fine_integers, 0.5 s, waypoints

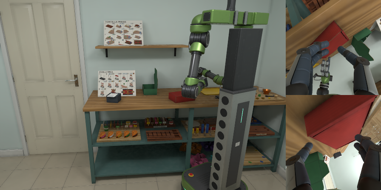R 552 -89 985, 3 67 -74, -88 37 30, 107, tips 0 -63 146, 12 61 147, -12 61 147. L 386 77 1023, 70 -6 -72, 59 61 53, 21, tips 0 19 145, 12 -19 147, -12 -19 147. Base. Camera -1032 1237 1542, 85 -43 -30, -45 -89 -1
55229,-8887,98540,-13348,22533,8401,10701,0,-6307,14593,1152,6071,14686,-1152,6137,14699,38624,7732,102314,10838,21426,3686,2116,0,1944,14543,1152,-1897,14671,-1152,-1867,14699,0,0,0

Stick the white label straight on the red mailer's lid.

55435,-8733,99203,-12961,22787,8593,10737,0,-6279,14600,1152,6113,14662,-1152,6173,14692,38895,9827,103543,9215,22485,2731,2171,0,1975,14558,1151,-1923,14717,-1151,-1854,14711,-5,-1,-1
